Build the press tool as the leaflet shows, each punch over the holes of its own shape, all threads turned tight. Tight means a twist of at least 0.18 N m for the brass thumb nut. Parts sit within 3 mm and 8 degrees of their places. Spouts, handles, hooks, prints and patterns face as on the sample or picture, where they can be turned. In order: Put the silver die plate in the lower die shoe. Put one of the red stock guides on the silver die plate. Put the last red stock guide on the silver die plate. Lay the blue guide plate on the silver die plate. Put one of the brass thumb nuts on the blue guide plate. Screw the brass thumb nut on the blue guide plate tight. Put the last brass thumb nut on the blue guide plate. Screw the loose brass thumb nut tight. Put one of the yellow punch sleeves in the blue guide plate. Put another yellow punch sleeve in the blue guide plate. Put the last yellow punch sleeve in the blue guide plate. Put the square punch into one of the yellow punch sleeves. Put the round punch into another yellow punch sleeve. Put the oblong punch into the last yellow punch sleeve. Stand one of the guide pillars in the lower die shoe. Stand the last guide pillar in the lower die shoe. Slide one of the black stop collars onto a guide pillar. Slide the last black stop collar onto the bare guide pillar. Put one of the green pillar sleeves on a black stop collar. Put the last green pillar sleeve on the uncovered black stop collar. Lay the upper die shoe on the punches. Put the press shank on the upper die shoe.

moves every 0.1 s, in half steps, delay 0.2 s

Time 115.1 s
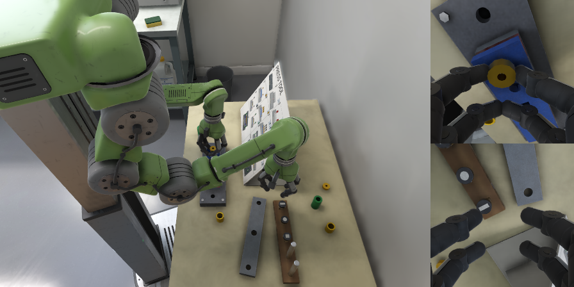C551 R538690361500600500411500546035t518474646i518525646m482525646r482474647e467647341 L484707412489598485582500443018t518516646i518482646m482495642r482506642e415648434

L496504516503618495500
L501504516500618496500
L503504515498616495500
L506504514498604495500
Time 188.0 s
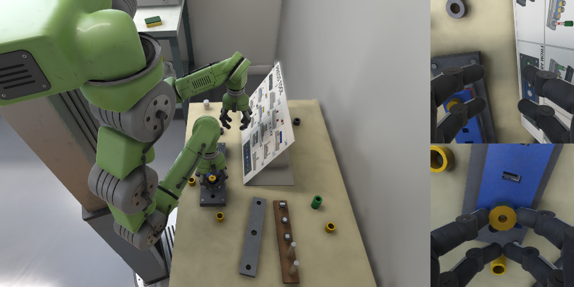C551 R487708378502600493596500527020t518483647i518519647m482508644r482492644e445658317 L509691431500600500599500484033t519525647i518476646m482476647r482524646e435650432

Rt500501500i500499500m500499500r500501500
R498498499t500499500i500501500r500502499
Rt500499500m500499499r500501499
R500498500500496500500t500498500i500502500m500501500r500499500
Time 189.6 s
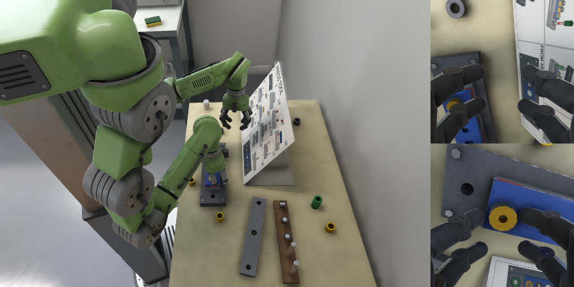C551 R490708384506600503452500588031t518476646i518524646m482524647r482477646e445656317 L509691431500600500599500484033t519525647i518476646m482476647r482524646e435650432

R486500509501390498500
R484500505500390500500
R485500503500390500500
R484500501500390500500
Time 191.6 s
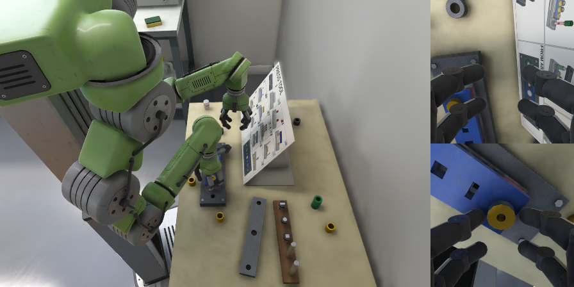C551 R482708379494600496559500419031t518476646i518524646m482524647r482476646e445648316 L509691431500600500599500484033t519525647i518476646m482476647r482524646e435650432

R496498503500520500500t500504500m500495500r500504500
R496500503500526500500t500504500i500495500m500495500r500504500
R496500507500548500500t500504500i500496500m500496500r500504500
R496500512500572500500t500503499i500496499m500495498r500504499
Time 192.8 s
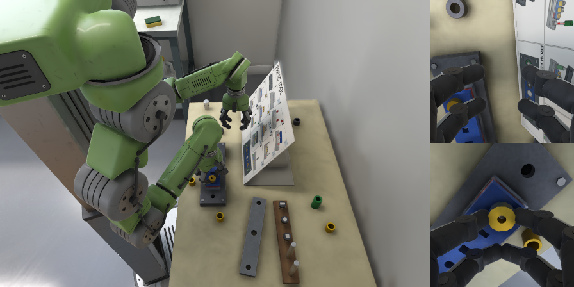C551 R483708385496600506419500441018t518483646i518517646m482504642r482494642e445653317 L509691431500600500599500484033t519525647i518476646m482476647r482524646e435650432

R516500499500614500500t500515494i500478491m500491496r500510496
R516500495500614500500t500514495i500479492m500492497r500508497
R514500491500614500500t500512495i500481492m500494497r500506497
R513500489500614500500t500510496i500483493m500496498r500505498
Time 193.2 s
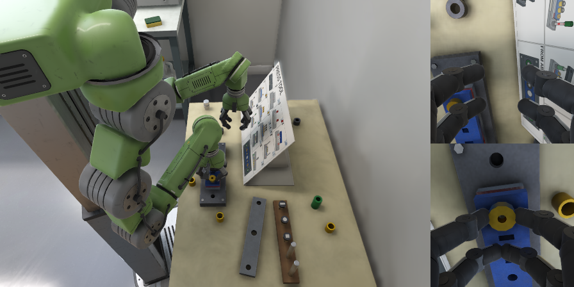C551 R487708386502600507403500523018t518483646i518518646m482504642r482493643e445655317 L509691431500600500599500484033t519525647i518476646m482476647r482524646e435650432

R509502487500614500500t500509497i500485494m500498499r500503499
R506500485500614500500t500508497i500486495m500499499r500501499
R502500483500614500500t500507498m500499500
R500502482500614500500i500487496r500501500
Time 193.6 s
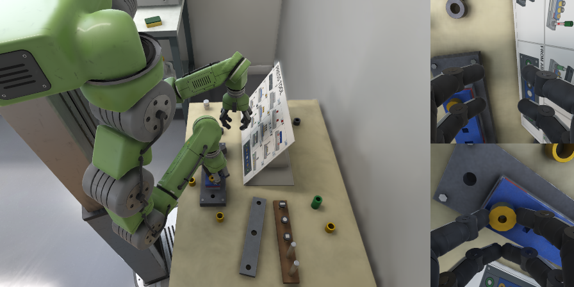C551 R490708384507600504454500589019t518483646i518518646m482505643r482493643e445656317 L509691431500600500599500484033t519525647i518476646m482476647r482524646e435650432

R496500482500614500500i500486495
R493500483500614500500t500508497m500498499r500502499
R490502486500614500500t500507497i500487495m500499499r500501499
R489502487500612500500t500506498i500488496m500501500r500500499
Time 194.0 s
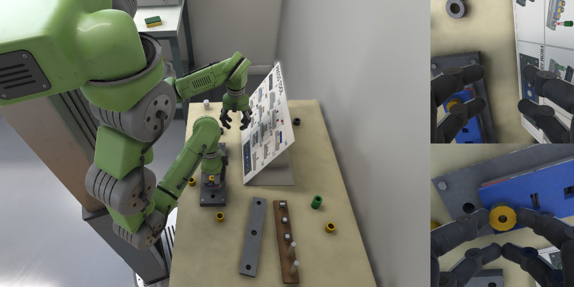C551 R490708380507600498537500593019t518483646i518518647m482506643r482492644e445657317 L509691431500600500599500484033t519525647i518476646m482476647r482524646e435650432

R487500491500600500500i500489496r500499500
R488500494500580500500t501508497i500485495m500498499r500503499
R493502496500546500500t500509496i500484494m500495498r500504498
R496500498500516500500
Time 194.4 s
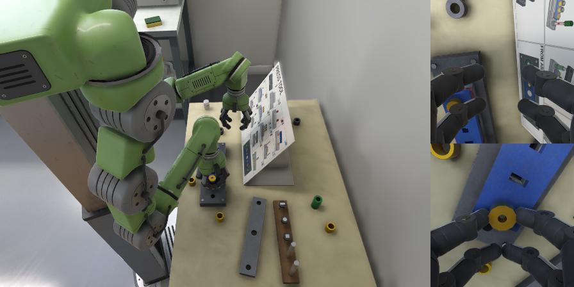C551 R487708378503600494592499540020t518483646i518518646m482507643r482491643e445657317 L509691431500600500599500484033t519525647i518476646m482476647r482524646e435650432

Rt500510496i500484494r500504498
R498500499500500500500t500511496i500481493m500494498r500506498
Rt500509497i500485495m500495498r500505498
R498498499t500503499i500495498m500498499r500502499
Rt500499500i500501500m500501500r500499500
R498498499t500499500i500501500m500502500r500498500
R498498499500496500500t500498500i500502500m500502500r500498500
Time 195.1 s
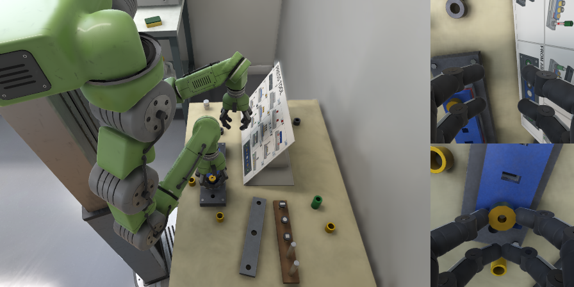C551 R487708377502600493596500527021t518482646i518519647m482506643r482492643e445658317 L509691431500600500599500484033t519525647i518476646m482476647r482524646e435650432

R502498501500476500500t500498500i500502500m500503500r500497500
R505498503500452500500t500495500i500504500m500508501r500493501
R509500505500424500500t500497500i500504500m500513503r500490503
R510500507500402500500t500498500i500502500m500513503r500490503
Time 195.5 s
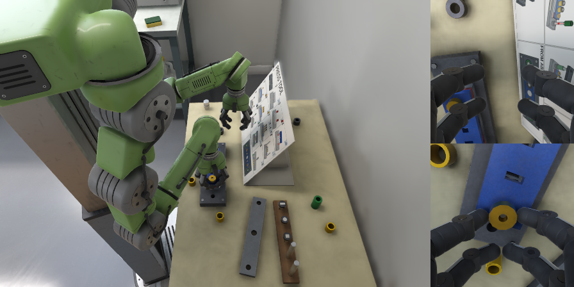C551 R487708378503600494592500539025t518480646i518521647m482508643r482489643e445658317 L509691431500600500599500484033t519525647i518476646m482476647r482524646e435650432

R510500512500392500500t500499500r500492502
R506500514500390500500m500505501r500495501
R503500515500390500500m500503501r500497501
R501498516501390498500
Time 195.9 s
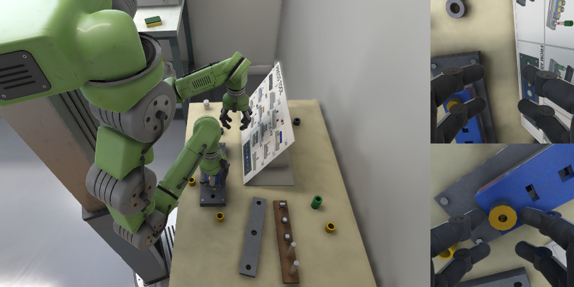C551 R490708380506600497543500590031t518477646i518524647m482521646r482479646e445657317 L509691431500600500599500484033t519525647i518476646m482476647r482524646e435650432

R497498514501390498500
R494500512500390500500m500501500r500499500
R491500513500390500500
R489500512500390500500
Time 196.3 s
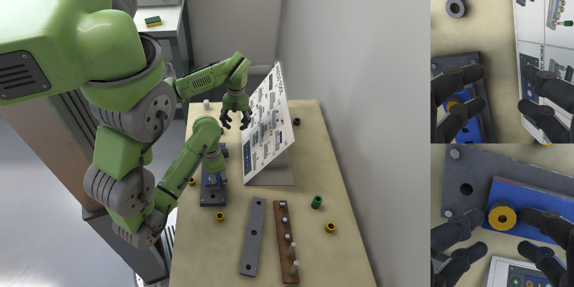C551 R490708383507600503462500593032t518476646i518524647m482523647r482477647e445656317 L509691431500600500599500484033t519525647i518476646m482476647r482524646e435650432

R486500509500390500500
R486500506500390500500
R485498503500388500500
R484498501500388500500
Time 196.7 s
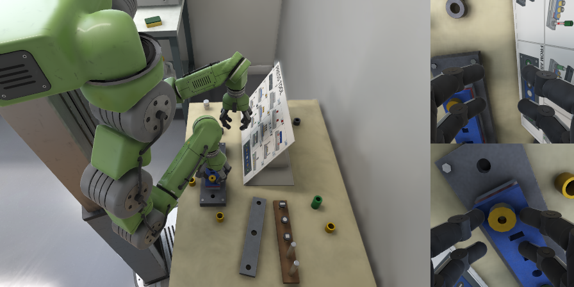C551 R487708386502600507403500525032t518476646i518524647m482524646r482476646e445655317 L509691431500600500599500484033t519525647i518476646m482476647r482524646e435650432

R484500496500390500500
R483500493500390500500
R485500490500390500500
R488498489501390498500e499482497 Le500502500
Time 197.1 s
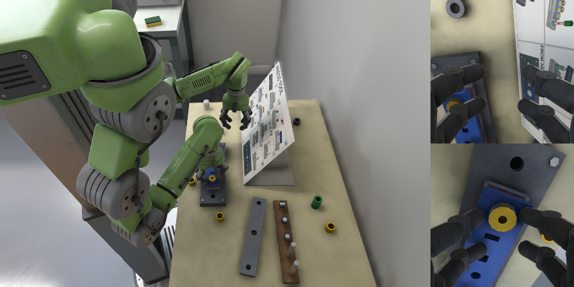C551 R484708385497600506411500454032t518476646i518524647m482524646r482476646e445654317 L509691431500600500599500484033t519525647i518476646m482476647r482524646e435650432

R490500488500390500500
R493500487500390500500
R497500485500390500500
R499498484500392500500
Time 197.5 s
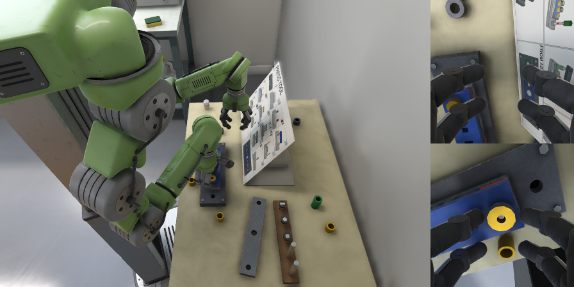C551 R482708383493600502475500403032t518476646i518524647m482524646r482476646e445651317 L509691431500600500599500484033t519525647i518476646m482476647r482524646e435650432

R503498486500404500500
R503500490500422500500
R501500494500454500500
hold
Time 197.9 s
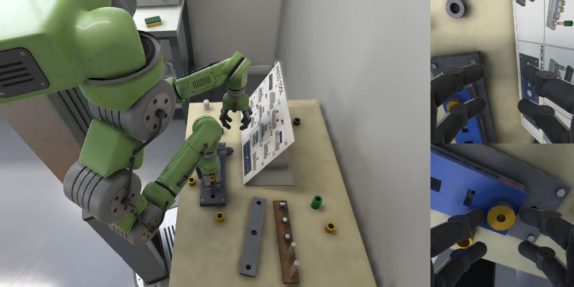C551 R482708380494600497548500412032t518476646i518524647m482524646r482476646e445649317 L509691431500600500599500484033t519525647i518476646m482476647r482524646e435650432

hold
hold
R499500502500508500500t500504500i500495500m500495500r500505500
R498498504500516500500
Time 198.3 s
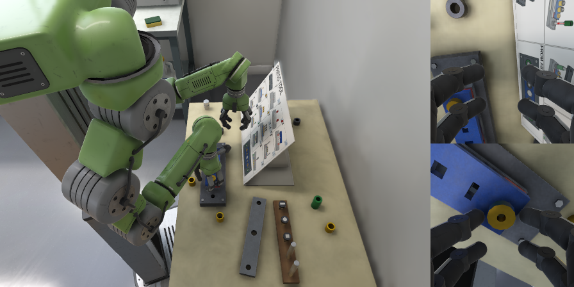C551 R482708379494600496559500419032t518476646i518524647m482524646r482476646e445648316 L509691431500600500599500484033t519525647i518476646m482476647r482524646e435650432

R498498504500520500500t500504500i500495500
R496500503501526498500t500504500i500495500m500495500r500505500
R496500507501548498500t500501500i500498499m500499500r500501500
R495500509500572500500t500507497i500488495m500489496r500511496
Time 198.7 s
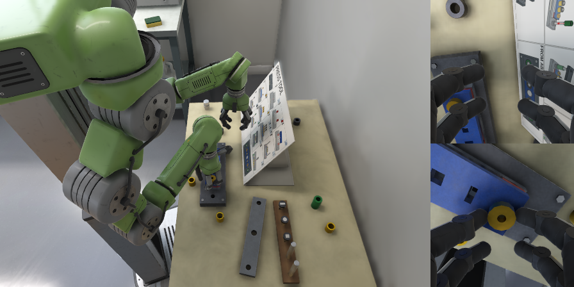C551 R482708380494600497549500413023t518480646i518520647m482519646r482481646e445648317 L509691431500600500599500484033t519525647i518476646m482476647r482524646e435650432

R496502512500594500500t500515494i500477490m500479491r500521491
R499500515500608500500t500520491i500472486m500474487r500526487
R503500515500612500500m500482491r500518491
R506500514502614501500t500521491i500472487m500484492r500515492 Le498492499
